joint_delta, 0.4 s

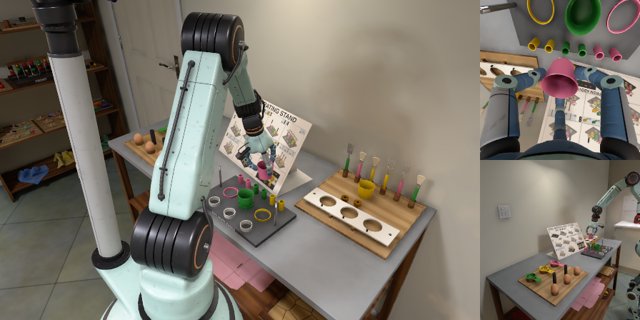R joints -29 27 107 -26 36 -14, 474 201 977, 22 -12 -97, 46 89 0, 51, tips 0 -33 146, 29 17 146, -29 17 146. Torso joints 309. Base. Camera -199 -378 1596, 57 60 -55, 71 -70 -2

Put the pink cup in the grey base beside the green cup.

R395525521468500669485t500507498i491495497m508494498 B500500500
